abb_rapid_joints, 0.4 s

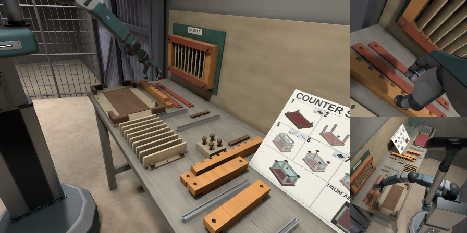R joints -88 79 57 8 6, 66 732 84, -6 1 -100, 11 99 0, 46, tips 15 16 124, 21 77 125, 4 77 125. Torso joints 870. Base. Camera 1038 98 482, -66 57 -49, 63 77 3
MoveAbsJ [-88.1,78.7,56.5,7.7,5.7], vmax, fine, tool0;
g_MoveTo 45.7;
Set_thumb [15.2,16.4,123.8];
Set_index [21.1,77.2,125.0];
Set_middle [4.2,77.0,124.9];
Set_torso [869.9];
Set_base [0.0,0.0,0.0];

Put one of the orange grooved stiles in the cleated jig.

MoveAbsJ [-88.1,80.0,55.7,7.1,5.7], vmax, fine, tool0;
g_MoveTo 46.0;
Set_thumb [15.4,16.1,123.9];
Set_index [21.0,77.2,125.0];
Set_middle [4.2,76.3,125.0];
